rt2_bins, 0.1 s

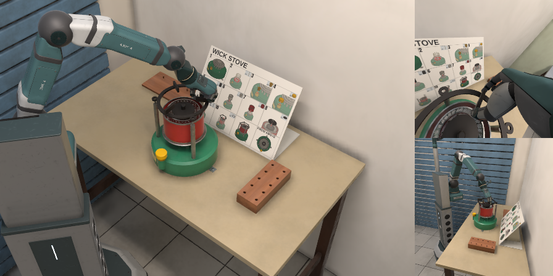R 162 -551 285, 34 6 -94, -34 -92 -18, 27, tips 15 18 125, 16 75 125, 6 45 63. Base. Camera -1178 -327 1427, 70 -13 -70, -18 -98 0

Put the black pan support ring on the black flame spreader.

0 128 128 126 129 127 127 223 128 128 128 128 128 128 128 128 128 128 128 128
